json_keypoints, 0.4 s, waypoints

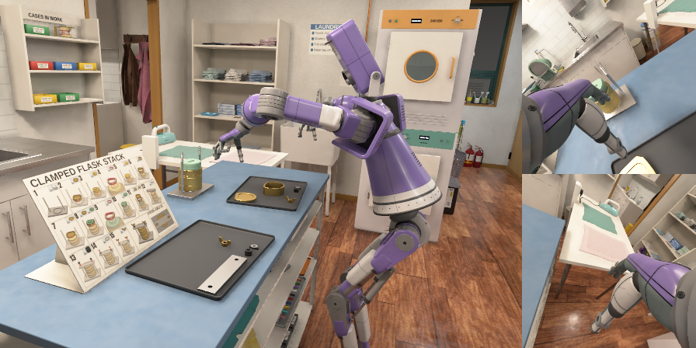R 507 -482 168, 1 2 -100, 95 -30 1, 96, tips 15 -9 124, 24 103 125, 6 103 125, -10 40 66. L 583 201 162, 1 2 -100, -97 -23 -2, 96, tips 15 9 124, 24 -102 126, 7 -102 126, -10 -40 66. Base. Camera -267 1465 536, 46 -84 -28, -87 -49 4
{"right": {"points": [505.2, -483.8, 288.1, 451.4, -464.2, 167.7, 561.9, -499.4, 168.5], "thumb": [15.2, -9.4, 123.8], "index": [23.6, 102.7, 125.0], "middle": [6.3, 103.4, 125.1], "ring": [-9.9, 40.2, 65.6]}, "left": {"points": [581.6, 197.6, 282.1, 526.7, 187.3, 161.1, 639.5, 214.0, 163.2], "thumb": [15.4, 9.0, 124.0], "index": [24.0, -101.5, 125.7], "middle": [6.9, -102.3, 125.5], "ring": [-9.7, -39.9, 65.6]}, "base": [0.0, 0.0, 0.000]}

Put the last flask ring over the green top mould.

{"right": {"points": [505.4, -483.5, 288.2, 451.6, -464.0, 167.8, 562.2, -499.2, 168.6], "thumb": [15.4, -9.4, 124.3], "index": [23.7, 102.7, 125.0], "middle": [6.2, 103.3, 125.1], "ring": [-9.9, 40.2, 65.7]}, "left": {"points": [476.2, 116.9, 231.7, 420.5, 103.2, 111.4, 532.7, 132.6, 112.0], "thumb": [15.5, 9.1, 124.3], "index": [23.7, -101.3, 126.0], "middle": [6.8, -102.5, 125.5], "ring": [-9.8, -40.1, 64.8]}, "base": [0.0, 0.3, 0.000]}
